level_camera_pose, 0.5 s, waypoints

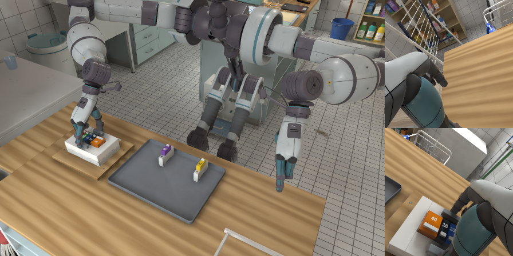R -391 754 880, -1 100 -2, -49 -2 -87, 64, tips 21 -1 153, 21 112 155, 9 56 79. L 259 631 586, 1 100 1, 19 -1 98, 61, tips 21 -3 153, 21 -113 155, 9 -54 93. Camera 848, 1 63 78, 100 -1 0
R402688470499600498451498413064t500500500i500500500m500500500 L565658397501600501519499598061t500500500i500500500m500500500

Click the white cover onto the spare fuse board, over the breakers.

R402693470499600498451498413049t500518501i501483500m500499501 L565658397501600501519499598060
